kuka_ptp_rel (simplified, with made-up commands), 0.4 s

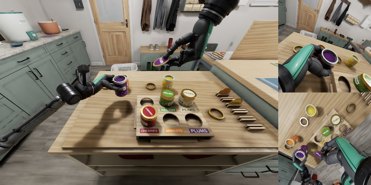R joints 141 48 -109 93 132 -84 134, 511 -103 303, 0 86 -51, 1 -51 -86, 0, tips 15 38 124, 23 54 125, 6 53 125, -10 43 56, -22 42 51. L joints 36 52 -28 121 44 -40 86, 571 103 141, 27 -84 -48, -96 -28 -5, 65, tips 14 -8 125, 20 -88 125, 3 -89 126, -13 -86 122, -28 -84 109. Torso joints 183. Base. Head 0 30. Camera 179 0 434, 75 0 -67, 0 -100 0

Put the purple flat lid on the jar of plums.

R: PTP_REL {A1 -0.02, A2 0.02, A3 -0.02, A4 0.05, A5 -0.02, A6 0.04, A7 0.01}
R: GRIP(0.0)
L: PTP_REL {A1 -4.85, A2 -1.20, A3 -1.67, A4 -3.19, A5 -3.78, A6 6.26, A7 -1.34}
L: GRIP(50.7)
